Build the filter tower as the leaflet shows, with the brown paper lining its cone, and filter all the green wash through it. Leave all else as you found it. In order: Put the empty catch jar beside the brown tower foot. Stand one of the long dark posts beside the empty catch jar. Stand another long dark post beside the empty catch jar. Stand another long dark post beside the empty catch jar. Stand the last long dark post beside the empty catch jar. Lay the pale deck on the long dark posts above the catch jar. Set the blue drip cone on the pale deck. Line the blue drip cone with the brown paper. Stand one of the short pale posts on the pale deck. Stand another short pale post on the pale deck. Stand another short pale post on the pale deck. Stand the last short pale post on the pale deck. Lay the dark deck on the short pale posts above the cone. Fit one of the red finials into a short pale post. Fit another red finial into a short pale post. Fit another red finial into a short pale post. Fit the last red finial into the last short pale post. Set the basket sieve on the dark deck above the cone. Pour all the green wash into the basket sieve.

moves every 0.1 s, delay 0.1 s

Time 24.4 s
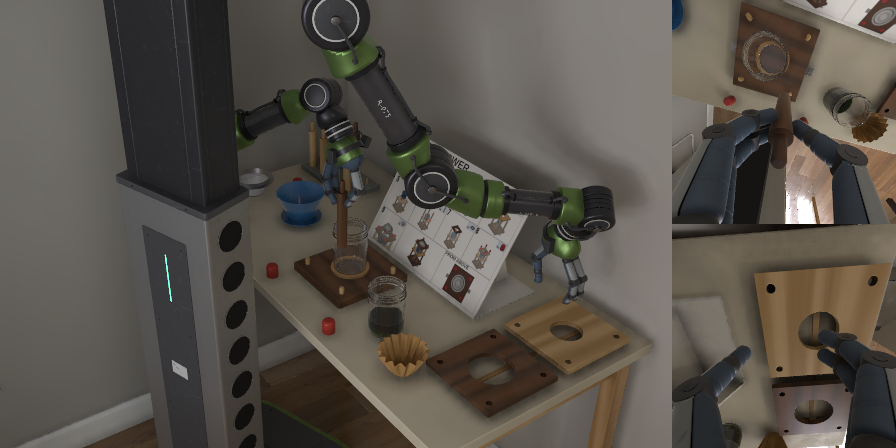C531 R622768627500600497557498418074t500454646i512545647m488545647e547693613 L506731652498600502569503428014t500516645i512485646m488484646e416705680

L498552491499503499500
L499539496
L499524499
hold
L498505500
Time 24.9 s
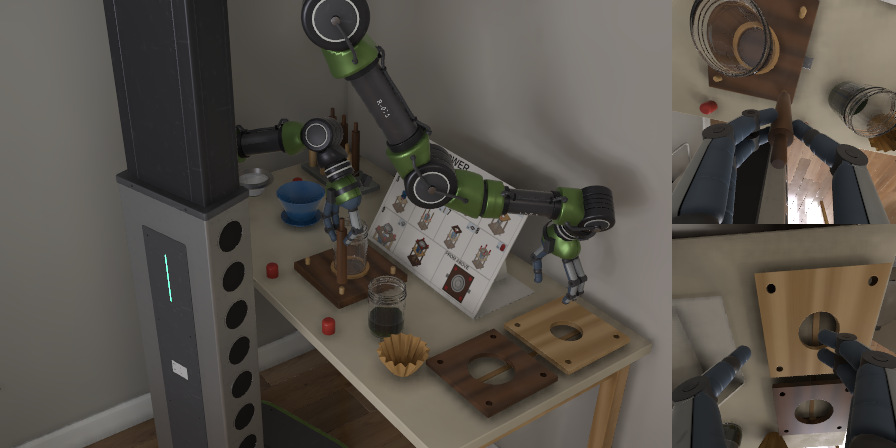C531 R622768627500600497557498418074t500454646i512545647m488545647e547693613 L506749647499600501566502425014t500516645i512485646m488484646e412705681

hold
hold
hold
hold
L500499500501500500500
L500500500502500500500
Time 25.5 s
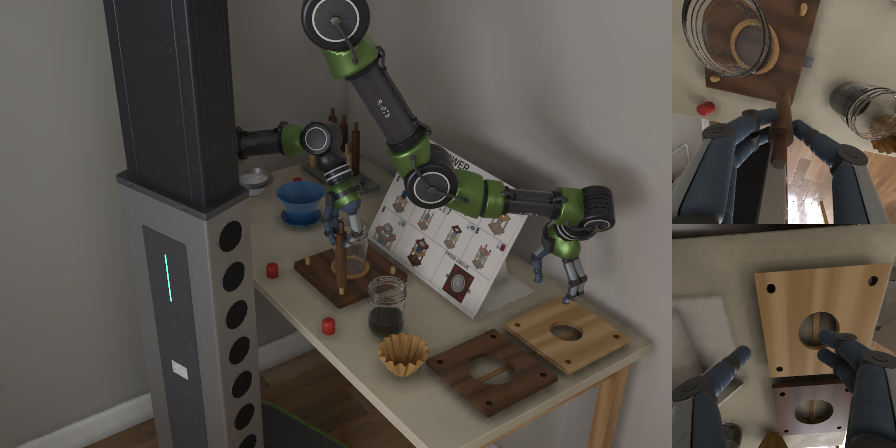C531 R622768627500600497557498418074t500454646i512545647m488545647e547693613 L506751647499600501566502425014t500516645i512485646m488484646e412705681

L500502500
L499504500
L498506500
L498506500
L498507500
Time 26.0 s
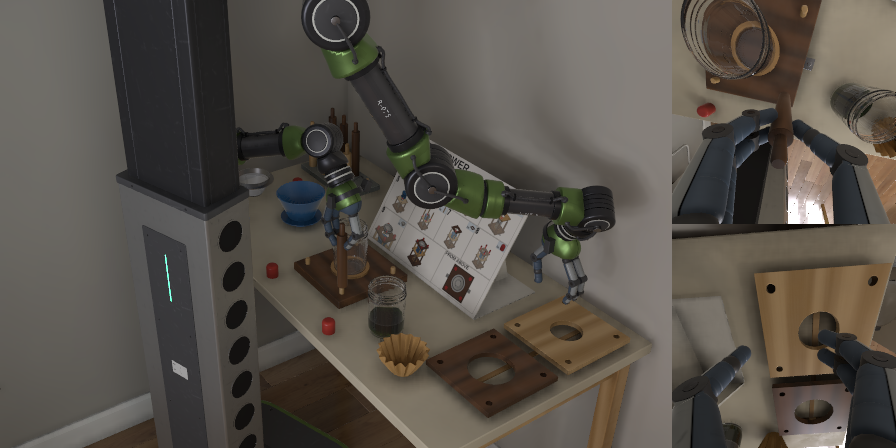C531 R622768627500600497557498418074t500454646i512545647m488545647e547693613 L506752647499600503566503425014t500516645i512485646m488484646e412705681

L499506500
L499506500
L499506500
L499506500
L499507499
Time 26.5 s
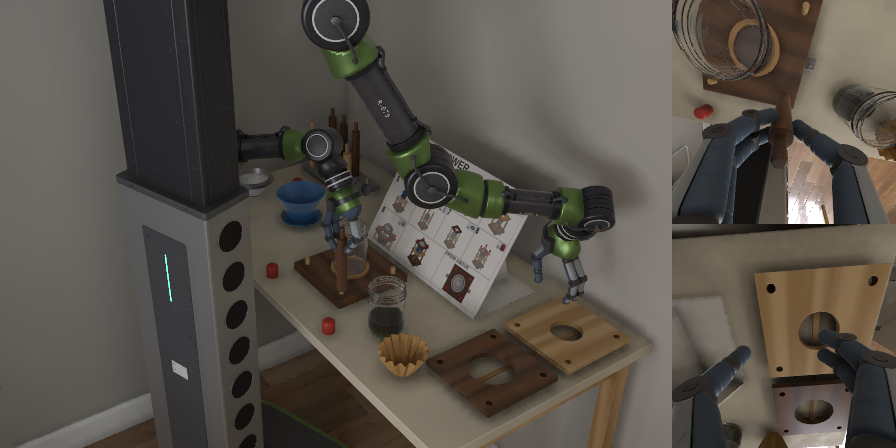C531 R622768627500600497557498418074t500454646i512545647m488545647e547693613 L506755647499600503566503425014t500516645i512485646m488484646e412705681

L498507499
L498506499
L498504500
hold
hold
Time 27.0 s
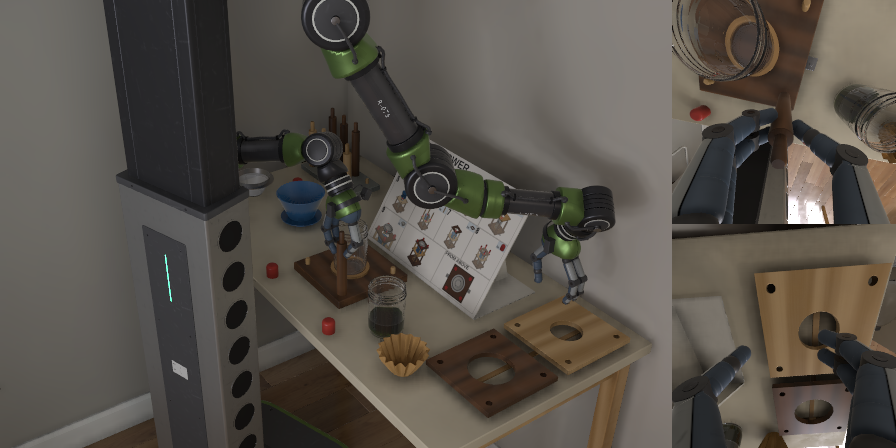C531 R622768627500600497557498418074t500454646i512545647m488545647e547693613 L506757647499600503566503425014t500516644i512485646m488484646e412705681

L499500500t500491497i500510496m500509497
L499499500t500497499i500503499m500503499
Lt500501500i500499500m500499500
L499498500t500502500i500498500m500498500
L499490500t500503500i500497500m500497500
L499481499t500504500i500496500m500496500
L499471499t500506500i500493500m500494500
L499465500
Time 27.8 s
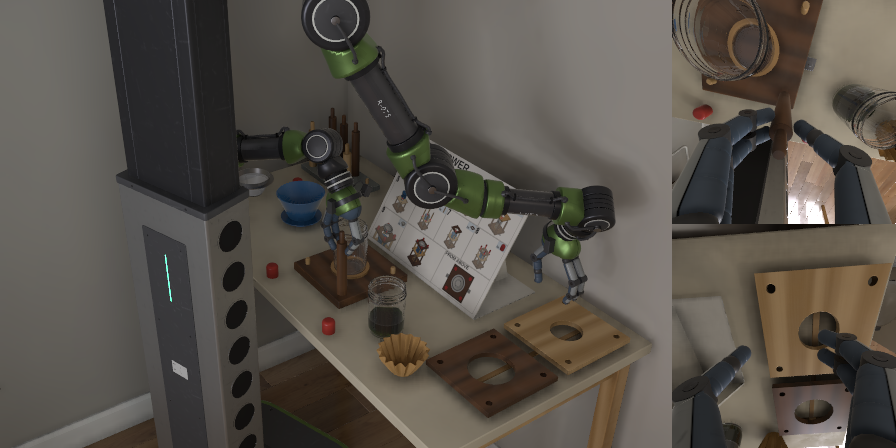C531 R622768627500600497557498418074t500454646i512545647m488545647e547693613 L506753647499600503566503425025t500521645i512480647m488479646e412705681

L499459507500498500500i500496500m500497500
L500456516500497500500
L502457533500493500500
L503462549500491500500t500501500
L504471562500488500500
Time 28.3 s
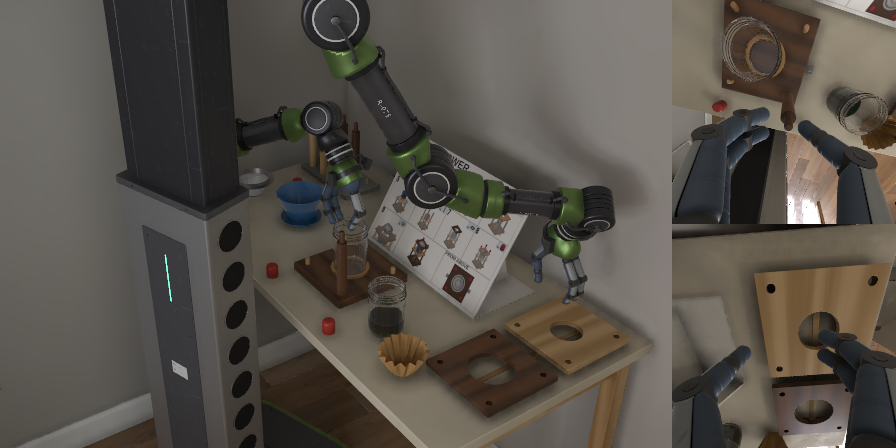C531 R622768627500600497557498418074t500454646i512545647m488545647e547693613 L507739653499600502569502427031t500524645i512476647m488476646e413705681

L504480570500487500500
L503488573500487500500
L503494575500487499500
L503497575501487499500
L503499575501487499500
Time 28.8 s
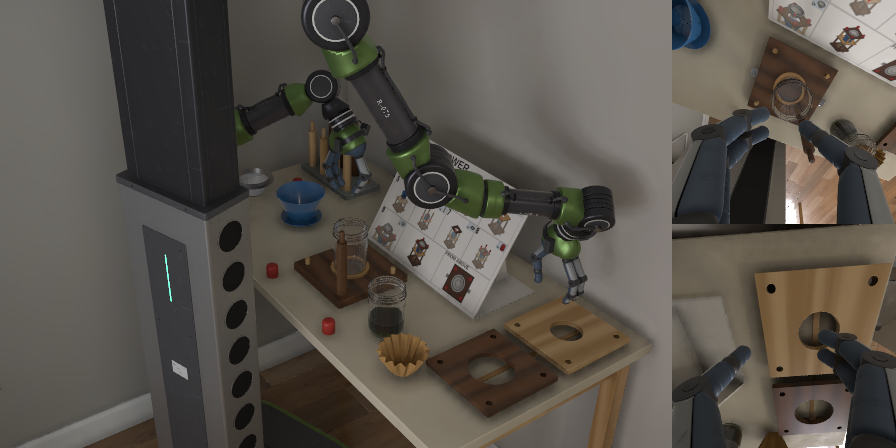C531 R622768627500600497557498418074t500454646i512545647m488545647e547693613 L509732679499600501580501440032t500525645i512476647m488476646e414705680

L503500575501487500500
L502500576501487500500t500502500i500498500m500498500
L503500576501487500500
L503499576501487500500m500498500
L503500576500487500500
